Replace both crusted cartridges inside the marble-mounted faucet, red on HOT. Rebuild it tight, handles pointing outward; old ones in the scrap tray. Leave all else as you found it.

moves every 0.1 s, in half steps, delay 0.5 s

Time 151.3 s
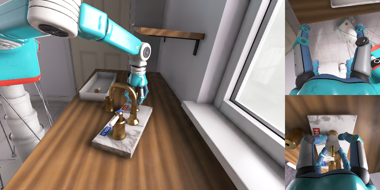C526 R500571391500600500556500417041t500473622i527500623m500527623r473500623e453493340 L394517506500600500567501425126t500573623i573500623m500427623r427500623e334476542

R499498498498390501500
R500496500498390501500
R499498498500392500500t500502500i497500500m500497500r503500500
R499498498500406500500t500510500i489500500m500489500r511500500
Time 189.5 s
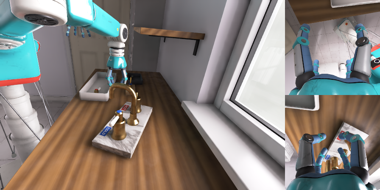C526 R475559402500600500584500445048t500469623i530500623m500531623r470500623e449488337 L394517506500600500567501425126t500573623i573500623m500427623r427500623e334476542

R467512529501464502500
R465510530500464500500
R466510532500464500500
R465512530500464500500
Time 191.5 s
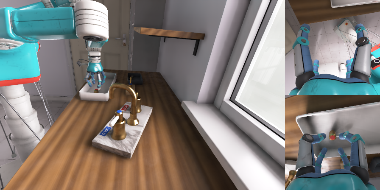C526 R441575434500600500577500564048t500469623i531500623m500531623r470500623e464498369 L394517506500600500567501425126t500573623i573500623m500427623r427500623e334476542

R499538496
R500544497
R499538498t500504500i496500500m500495500r504500500
R499522498t500505500i495500500r505500500
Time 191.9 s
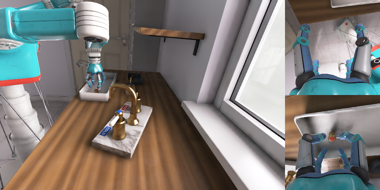C526 R441576434500600500576500565048t500469623i531500623m500531623r470500623e464498369 L394517506500600500567501425126t500573623i573500623m500427623r427500623e334476542

R499508498i495500500m500495500r505500500
Rt500505500i495500500m500495500r505500500
Rt500505500i495500500m500495500r505500500
Ri495500500m500495500r505500500
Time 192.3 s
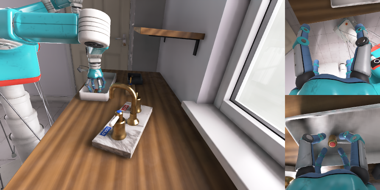C526 R441584434500600500576501565048t500469623i531500623m500531623r470500623e465502370 L395517506500600500567501425126t500573623i573500623m500427623r427500623e334476542

Rt500505500i495500500m500494500r505500500
Rt500505500i495500500m500494500r505500500
Rt500505500i495500500m500494500r505500500
Rt500505500i494500500m500494500r505500500
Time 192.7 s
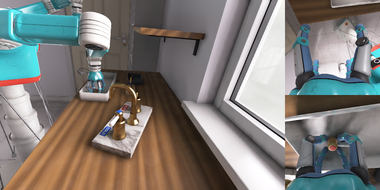C526 R441586434500600500576500565036t500476623i525500623m500525623r475500623e465504371 L394517506500600500567501425126t500573623i573500623m500427623r427500623e334476542

Rt500499500i496500500m500499500r505500500
R499496498t500502499i496500498m500495498r504500498
R499484498t500506497i491500495m500490495r508500496
R502466499t500510495i486500492m500485492r513500493
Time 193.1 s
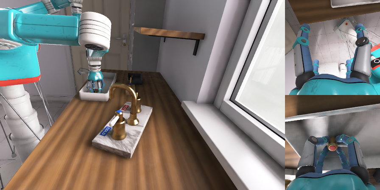C526 R441586434500600500576500565024t500481623i519500623m500519624r481500623e465504371 L394517506500600500567501425126t500573623i573500623m500427623r427500623e334476542

R513446487502502499500t500510495
R529432472502504499500i486500493
R547438453500506500500e479452432
R561448439500506500500
R567456434500508500500
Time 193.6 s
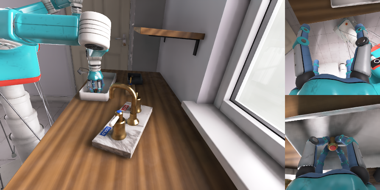C526 R441585433500600500576501565022t500482623i518500624m500517624r483500623e465504370 L395517506500600500567501425126t500573623i573500623m500427623r427500623e334476542

R569460433500508500500
R569462433499508498500
R569462433499508498500
R569462433500508500500
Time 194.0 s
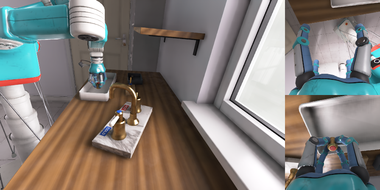C526 R450572426500600500578500562020t500483623i517500623m500516623r484500623e460493355 L394517506500600500567501425126t500573623i573500623m500427623r427500623e334476542

R569460433500508500500
R571460438500508500500
R576462445499508498500
R584464454499508498500
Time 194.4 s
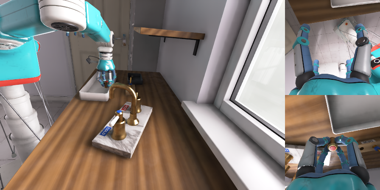C526 R463564413500600500582500558020t500483623i517500623m500516623r484500623e454490344 L394517506500600500567501425126t500573623i573500623m500427623r427500623e334476542

R585470466500508500500
R572496478500506500500
R550524486499504498500
R525530493499502498500e511504514
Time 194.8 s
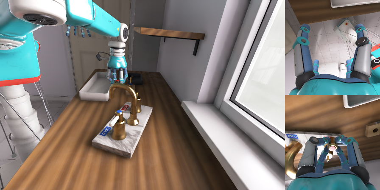C526 R479556399500600501585500553020t500483623i517500623m500516623r484500623e448487335 L394517506500600500567501425126t500573623i573500623m500427623r427500623e334476542

R506524498
R499516498
R498514497
R499508498
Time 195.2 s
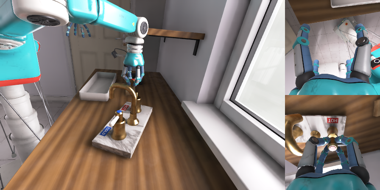C526 R497552392500600501588500548020t500483623i517500623m500516623r484500623e450488337 L394517506500600500567501425126t500573623i573500623m500427623r427500623e334476542

hold
hold
hold
R499504498i487499494m500487494r512499494
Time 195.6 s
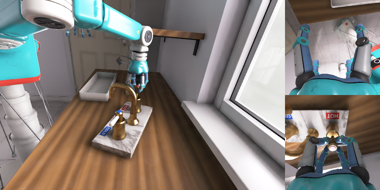C526 R501558391500600500588500547020t500483623i517500623m500516623r484500623e451489339 L394517506500600500567501425126t500573623i573500623m500427623r427500623e334476542

R499514498
R499518498i487499494r512499494
R499516498t500507497i490499496m500490496r509499496
Rt500502499i496500499m500497499r503500499
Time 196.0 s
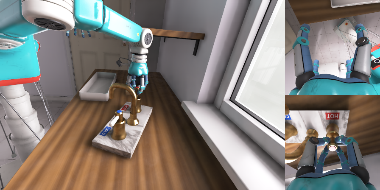C526 R501560391500600500588500547020t500483623i517500623m500516623r484500623e451489339 L394517506500600500567501425126t500573623i573500623m500427623r427500623e334476542

Rt500499500i501500500m500501500r499500500
Rt500498500i502500500m500502500r498500500
Rt500497500i503500500m500503500r497500500
Rt500496500i504500500m500504500r496500500
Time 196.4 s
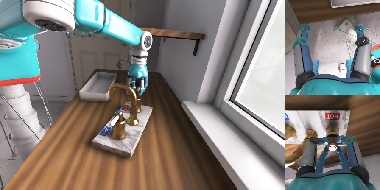C526 R501563391500600500588500547020t500483623i517500623m500516623r484500623e452490339 L395517506500600500567501425126t500573623i573500623m500427623r427500623e334476542

Rt500489500i511500500m500512500r488500500
hold
hold
hold
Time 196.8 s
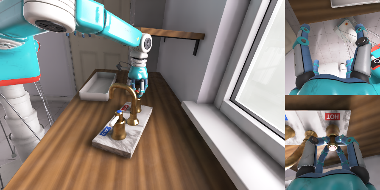C526 R501564391500600500588500547023t500481623i519500624m500518624r482500623e452491339 L394517506500600500567501425126t500573623i573500623m500427623r427500623e334476542

Rr498500500
hold
hold
hold
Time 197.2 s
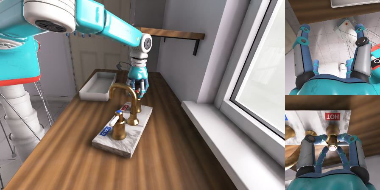C526 R501564391500600500588500547041t500472623i527500624m500526623r474500623e452491339 L394517506500600500567501425126t500573623i573500623m500427623r427500623e334476542

R497484500
R497472500
R499458498
R499448498
R497428490
R491414476
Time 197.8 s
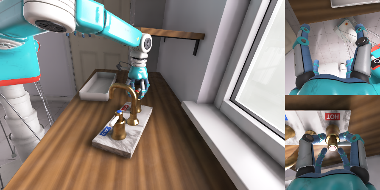C526 R501564391500600500588500547047t500470623i530500624m500530624r469500623e452490339 L394517506500600500567501425126t500573623i573500623m500427623r427500623e334476542

R483420450
R475440423
R468464405
R466484396
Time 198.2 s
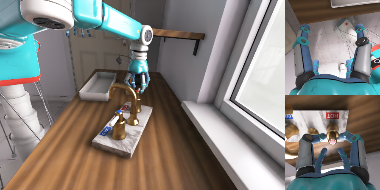C526 R501556391500600500588500547047t500470623i530500624m500530624r469500623e451489338 L394517506500600500567501425126t500573623i573500623m500427623r427500623e334476542

R465498392
R466508396e436500451
R472532413
R479554435
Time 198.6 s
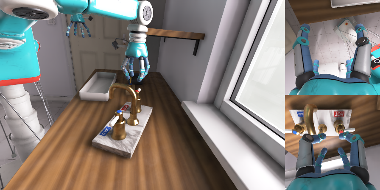C526 R497540380501600500588499547047t500470623i530500624m500530624r469500623e443485330 L394517506500600500567501425126t500573623i573500623m500427623r427500623e334476542

R487556462
R495544484
R499524496
hold
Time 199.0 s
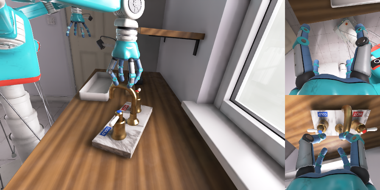C526 R490539357500600500588500547047t500470623i530500624m500530624r469500623e428483318 L394517506500600500567501425126t500573623i573500623m500427623r427500623e334476542

hold
hold
R500512500
R503528500
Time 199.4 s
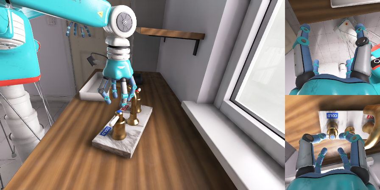C526 R487551348500600500588500547047t500470623i530500624m500530624r469500623e423483315 L394517506500600500567501425126t500573623i573500623m500427623r427500623e334476542

R503534500
R502536499
R499532498
R499526498t500504500i495500500m500495500r504500500
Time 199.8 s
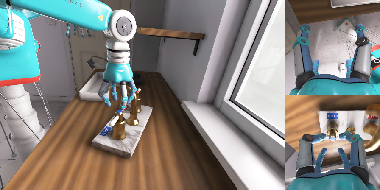C526 R487552348500600500588500547047t500470623i530500624m500530624r469500623e424483315 L394517506500600500567501425126t500573623i573500623m500427623r427500623e334476542

R499516498t500505500i494500500m500494500r505500500
R500506500i494500500r505500500
Rt500505500i494500499m500494499r505500500
Rt500505500i494500499m500494499r505500500
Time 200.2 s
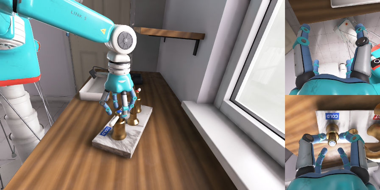C526 R488560348500600500588500547047t500470623i530500624m500530624r469500623e426483316 L394517506500600500567501425126t500573623i573500623m500427623r427500623e334476542

Ri494500500m500494500r505500500
Rt500505500i495500500m500495500r505500500
Rt500505500i495500500m500495500r505500500
Rt500505500i495500500m500495500r505500500
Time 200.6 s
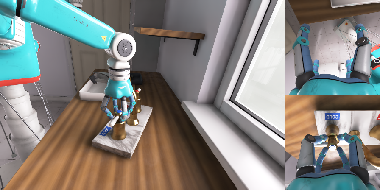C526 R488564348500600500588500547036t500475623i524500623m500525623r474500623e427484317 L394517506500600500567501425126t500573623i573500623m500427623r427500623e334476542

Rt500505500i495500500m500495500r505500500
Rt500501499i498500499m500498499r502500499
R499496498t500504497i493500496m500493496r507500496
R499486498t500508496i488500494m500488494r512500494
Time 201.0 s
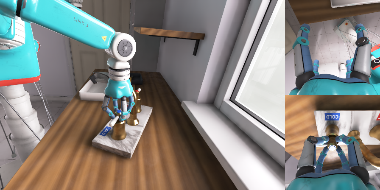C526 R488564348500600500588500547026t500480623i519500623m500519623r479500623e427484317 L394517506500600500567501425126t500573623i573500623m500427623r427500623e334476542

R497472500t500510495i486500493m500486493r514500493
R497460500t500509496i487500494m500487494r513500494
R498454494
R492468473i488500494
R483490450
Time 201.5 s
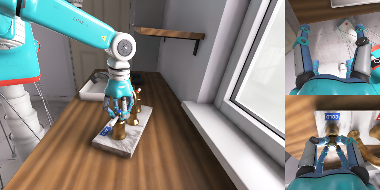C526 R488563348500600500588500547022t500482623i517500623m500517623r482500623e427484317 L394517506500600500567501425126t500573623i573500623m500427623r427500623e334476542

R476522435498500501500e468504482
R474552429
R477566429
R477568429
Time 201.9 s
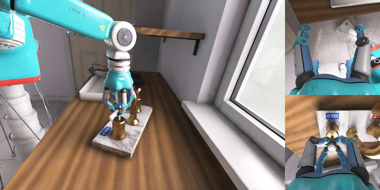C526 R488556347500600500588500547020t500483623i516500623m500516623r482500623e425483315 L394517506500600500567501425126t500573623i573500623m500427623r427500623e334476542

R479572438
R482574448
R490568467
R494556487
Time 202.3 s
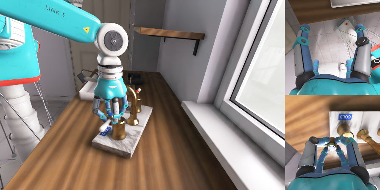C526 R483561335500600500588500547020t500483623i516500623m500516623r482500623e418483312 L394517506500600500567501425126t500573623i573500623m500427623r427500623e334476542

R499538498
R500524500t500507497i491500496m500491496r510500496
Rt500502499i497500499m500497499r504500499
Rt500499500i501500500m500501500r499500500
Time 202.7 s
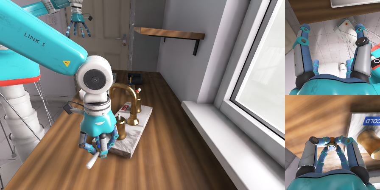C526 R479578321500600500588500547020t500483623i516500623m500516623r482500623e419484312 L394517506500600500567501425126t500573623i573500623m500427623r427500623e334476542

Rt500498500i502500500m500502500r498500500
Rt500497500i503500500m500503500r497500500
Rt500496500i504500500m500504500r496500500
Rt500489500i512500500m500512500r489500500
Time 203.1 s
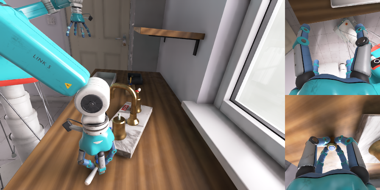C526 R479588319500600500588500547020t500483623i516500623m500516623r482500623e424486314 L394517506500600500567501425126t500573623i573500623m500427623r427500623e334476542

hold
Ri509500500r493500500
hold
hold
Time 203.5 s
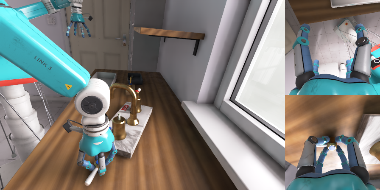C526 R479588319500600500588500547027t500479623i519500623m500520623r479500623e424486314 L394517506500600500567501425126t500573623i573500623m500427623r427500623e334476542

hold
R497470500t500496500i504500500m500504500r496500500
R498440501t500492500i508500500m500508500r492500500
R502426512500502500500i508500500r492500500e461492483
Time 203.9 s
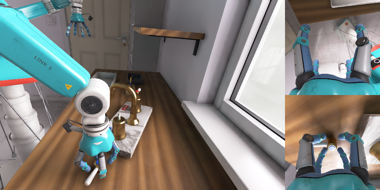C526 R479588319500600500588500547046t500470623i529500623m500529623r470500623e424486314 L394517506500600500567501425126t500573623i573500623m500427623r427500623e334476542

R508424527500506500500
R516428546500512500500
R519432559500516500500
R521434568500518500500m500501500
R523440571502518499500
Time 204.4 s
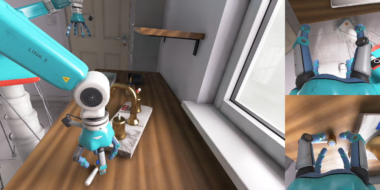C526 R479581319500600500588500547054t500466623i533500623m500533623r467500623e420484313 L394517506500600500567501425126t500573623i573500623m500427623r427500623e334476542

R523448571502516499500
R521458565500516500500
R514482547501512502500
R508506527501506502500
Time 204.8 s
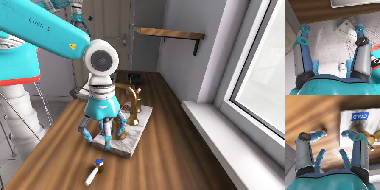C526 R482566329500600500592500540063t500462623i539500623m500538623r461500623e417483312 L394517506500600500567501425126t500573623i573500623m500427623r427500623e334476542

R503508510500504500500
hold
hold
hold
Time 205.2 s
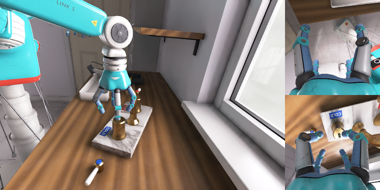C526 R487554344500600500596500527064t500462623i539500623m500539623r461500623e422482314 L394517506500600500567501425126t500573623i573500623m500427623r427500623e334476542

R499520498
R499538498
R500546500
R499548498
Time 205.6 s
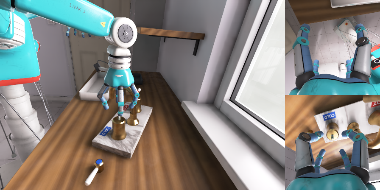C526 R488555348500600500597500524064t500462623i539500623m500539623r461500623e425483316 L394517506500600500567501425126t500573623i573500623m500427623r427500623e334476542

R499544498
R500536500t500504500i496500500m500496500r505500500
R500522500t500505500i495500500m500495500
Ri495500500m500495500r505500500
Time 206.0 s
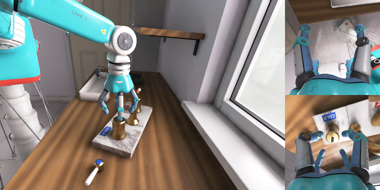C526 R488561348500600500597500524064t500462623i539500623m500539623r461500623e426483316 L394517506500600500567501425126t500573623i573500623m500427623r427500623e334476542

Rt500505500i495500500m500495500r506500500
R499498498t500505500i495500500m500495500r506500500
Rt500505500i495500500m500495500r506500500
Rt500505500i495500500m500495500r506500500
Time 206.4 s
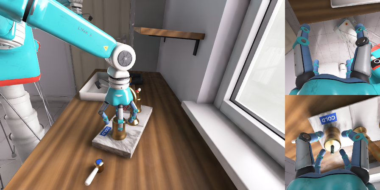C526 R488571348500600500597500524061t500463623i537500623m500537623r463500623e429484318 L394517506500600500567501425126t500573623i573500623m500427623r427500623e334476542

Rt500505500i495500500m500495500r506500500
Rt500500501i495500500m500495500r501500500
Rt500501500i498500500m500498500r503500499
Rt500508497i490500496m500489496r513500495
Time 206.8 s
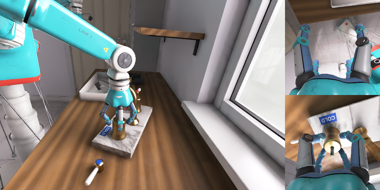C526 R488571348500600500597500524049t500470623i532500623m500531623r470500623e430484318 L394517506500600500567501425126t500573623i573500623m500427623r427500623e334476542

Rt500514495i483500493m500482493r521500492
Rt500513494i482500492m500481492
R497486500t500515494i479500491m500478491r523500490
R497470500t500513495i482500493m500481492r520500492
R500452500t500514494i480500491m500479490r523500490e484500490
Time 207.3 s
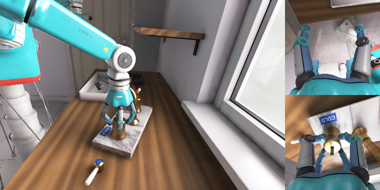C526 R488571348500600500597500524043t500472624i528500624m500528624r471500624e430484318 L394517506500600500567501425126t500573623i573500623m500427623r427500623e334476542

R500438500t500516493i477500489m500476489r525500488e479502486
R499434498t500517493i476500489r526500488
R497436500
R500436500
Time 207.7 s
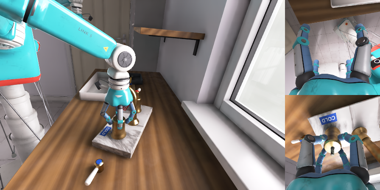C526 R488570348500600500597500524040t500474623i526500623m500527623r473500623e430484318 L395517506500600500567501425126t500573623i573500623m500427623r427500623e334476542

R500434500
R513448494500502500500
R538472487500510500500
R561504480500516500500
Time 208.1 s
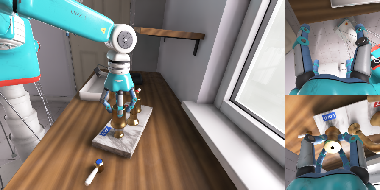C526 R488555348500600500597500524040t500474623i526500623m500527623r473500623e425483315 L394517506500600500567501425126t500573623i573500623m500427623r427500623e334476542

R574538477500518500500
R577560475500518500500
R574566474502518499500
R570570475500518497500
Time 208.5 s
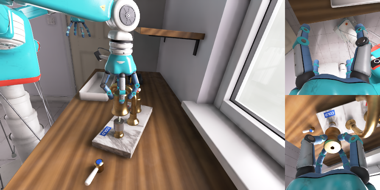C526 R490545347500600500597500522039t500474623i526500623m500527623r473500623e424483315 L394517506500600500567501425126t500573623i573500623m500427623r427500623e334476542

R562574479499516498500
R546574484499512498500
R524566491499506498500
R508548494
